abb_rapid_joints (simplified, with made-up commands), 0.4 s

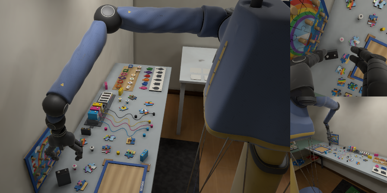R joints 96 -12 -127 73 -67 12 -25, 765 186 947, 7 -22 -97, -94 -35 1, 70, tips 0 -47 177, 15 46 178, -15 46 178. Torso joints 881. Base. Camera 265 1012 1842, 14 -84 -53, -99 -17 1
MoveAbsJ [95.8,-12.1,-127.1,72.9,-66.7,11.6,-25.3], v10, fine, tool0;
g_MoveTo 70.5;
Set_thumb [0.0,-47.2,176.6];
Set_index [15.2,45.8,178.2];
Set_middle [-15.2,45.8,178.1];
Set_torso [881.0];
Set_base [0.0,0.0,0.0];

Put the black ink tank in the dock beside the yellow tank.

MoveAbsJ [90.6,-15.0,-124.9,65.3,-68.9,6.0,-40.7], v150, fine, tool0;
g_MoveTo 70.7;
Set_thumb [0.0,-47.4,176.7];
Set_index [15.2,46.1,178.3];
Set_middle [-15.2,45.7,178.1];
